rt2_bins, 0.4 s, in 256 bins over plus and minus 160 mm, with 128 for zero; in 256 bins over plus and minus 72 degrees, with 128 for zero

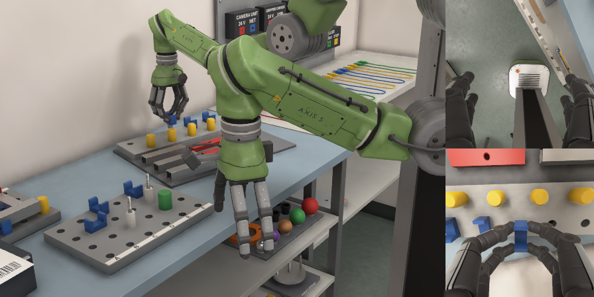R 349 -676 82, 0 0 -100, 93 38 0, 13, tips 18 -12 146, 18 17 146, -18 16 145, -18 -13 145. L 373 108 154, 0 0 -100, 0 -100 0, 126, tips 18 74 147, 18 -74 147, -18 -74 147, -18 74 147. Base. Camera 603 868 606, -24 -90 -38, -96 26 -2

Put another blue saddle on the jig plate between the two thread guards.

0 158 162 170 129 128 149 255 128 128 128 128 128 128 128 128 128 128 128 128 128 128 128 128 128 128 0 128 128 128 128 128 128 128 128 128 128 128 128 128 128 128
